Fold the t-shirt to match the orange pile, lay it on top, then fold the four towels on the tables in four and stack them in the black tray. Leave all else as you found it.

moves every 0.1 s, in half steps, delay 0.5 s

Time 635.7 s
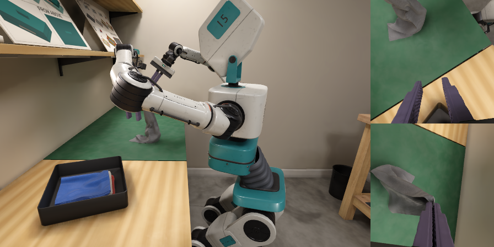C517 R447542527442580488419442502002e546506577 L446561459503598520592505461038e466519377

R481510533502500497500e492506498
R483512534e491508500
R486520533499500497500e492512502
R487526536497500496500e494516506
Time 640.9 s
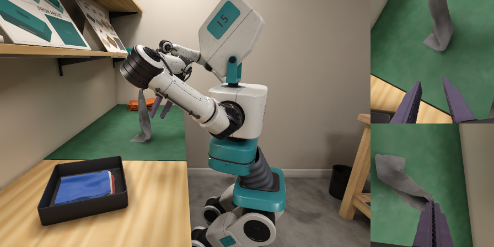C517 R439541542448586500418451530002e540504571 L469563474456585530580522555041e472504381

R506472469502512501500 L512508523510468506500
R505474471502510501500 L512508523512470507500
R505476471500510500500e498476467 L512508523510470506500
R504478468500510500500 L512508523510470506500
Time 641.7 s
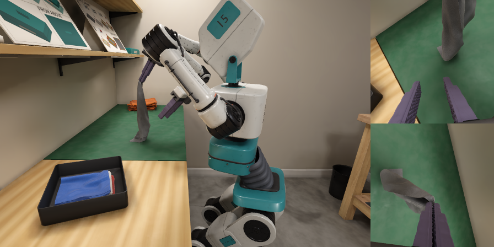C517 R441528528449585510425450542002e537494559 L475566484436575517542516589044e480488411

R504482472500508500500 L506508522509476505500
R503484474500508500500 L505508519507478504500
R504486477502508501500 L506508517507480504500
R503488479502506501500 L505506516507482504500
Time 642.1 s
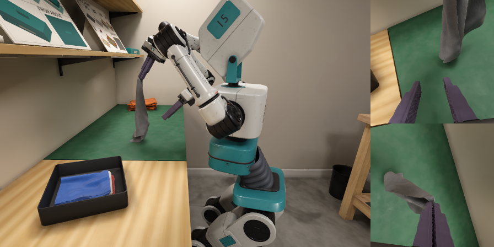C517 R442523521449585514428449547002e536490552 L477568489430571508521510597044e486486426

R503488479500506500500 L503506515507482504500
R502488480500506500500 L501506514505484503500
R502492485 L502506513505488503500e507514524
R500496491500502500500 L502504508503494502500e501510514
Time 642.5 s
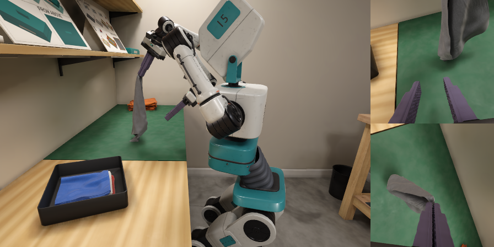C517 R443519516450585518431449551002e535488545 L478569493427568499504505600044e492486437

hold
L500500500500500500500
hold
hold
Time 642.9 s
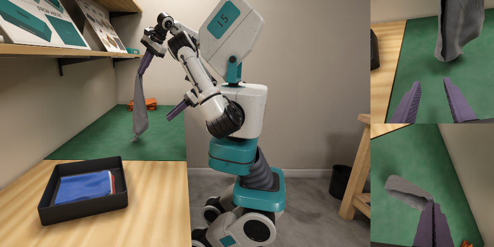C517 R444517512451585520433448554002e534486539 L479570496426567493492501600044e496488445

hold
hold
hold
hold
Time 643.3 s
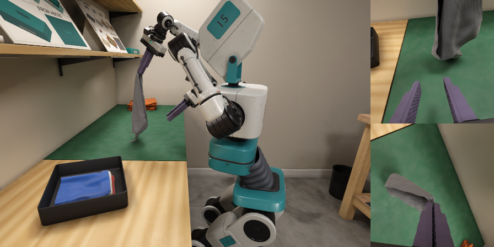C517 R444517510451585520434448554002e534486538 L479571497425566492489500599044e496489447

hold
hold
hold
hold
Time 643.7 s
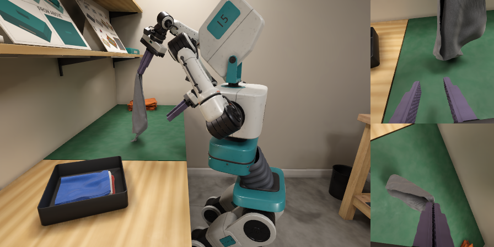C517 R444517511451585520434448554002e534486538 L479571497425566492489500599044e496489447

hold
hold
hold
hold
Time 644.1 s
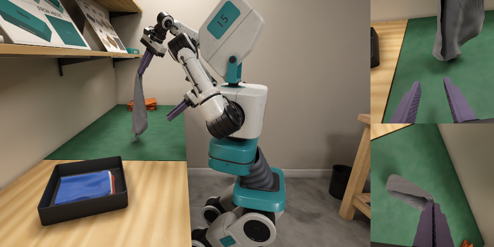C517 R444517511451585520434448554002e534486538 L479571497425566492489500599044e496489447

hold
hold
hold
hold
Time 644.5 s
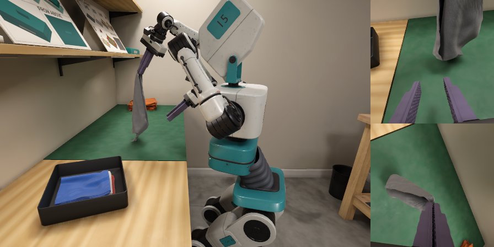C517 R444517511451585520434448554002e534486538 L479571497425566492489500599044e496489447

hold
hold
hold
hold
hold
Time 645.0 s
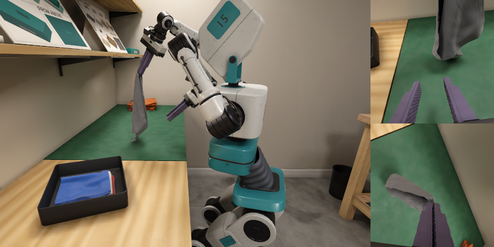C517 R444517511451585520434448554002e534486538 L479571497425566492489500599044e496489447

hold
hold
hold
hold
hold
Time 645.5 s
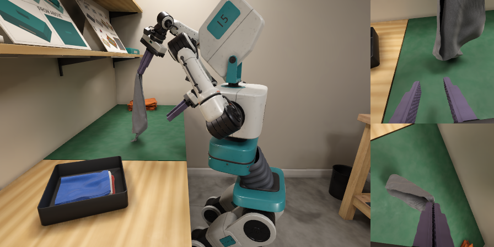C517 R444517511451585520434448554002e534486538 L479571497425566492489500599044e496489447

hold
L490500506499496502500
L482500508499494502500
L487500507e483516506
Le470524504
L499500502500500500496e468526505
L491500504500496500500e476522507
L478502511499492502494e481524510
L469502515501490503500e481532514
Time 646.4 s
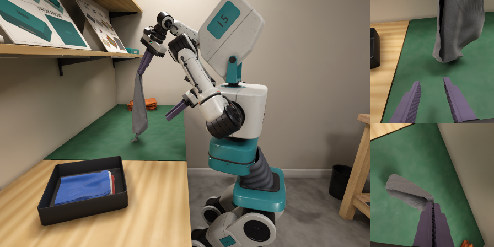C517 R444517511451585520434448554002e534486538 L477571498425565489486500599044e496490448

R500500500 L466504515501488503497e475536516
L465504513498488503500e481532517
L466506511498488503497e488530518
L467506509500486504500e485534515
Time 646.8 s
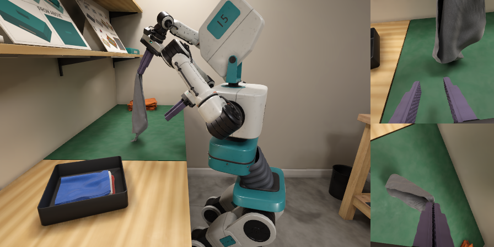C517 R444517511451585520434448554002e534486538 L477571499425566489486500599044e490495449

L468506507500486504500e482540515
L471508507501488503500e486534513
L475510504499492502497
L478512499499496502500
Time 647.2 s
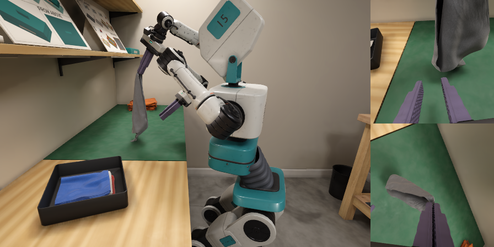C517 R444517510451585521434448554002e534486538 L469572502426564481476501597035e485502452

L480514498e497498496
L482514495e501490494
L486514492e501490494
L489514491e501492494
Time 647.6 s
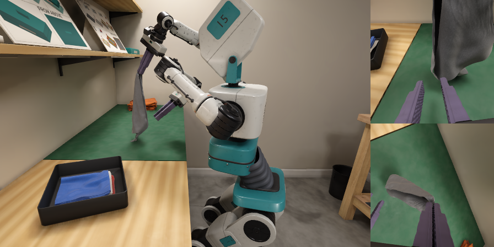C517 R444517511451585520434448554002e534486538 L462573504427563473466500594032e482510456

L491514492e502492497
L496508495e502492497
L499502497
hold
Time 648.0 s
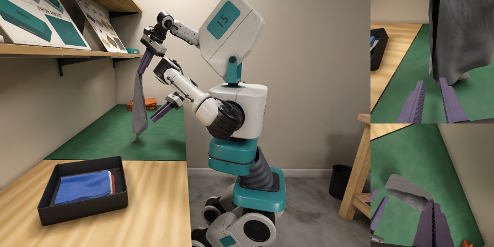C517 R444517510451585520434448554002e534486538 L458576503427562472464501593029e482510456

hold
L496502500
L492504498
L490506497
